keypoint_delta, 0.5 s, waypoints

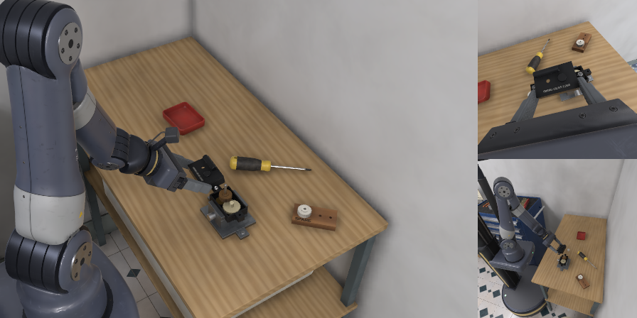R -61 874 833, 70 64 31, 46 -8 -88, 78. Base. Camera 997, 2 70 71, 100 -4 0

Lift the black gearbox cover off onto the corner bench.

R442571530457518506470533524 B500500500
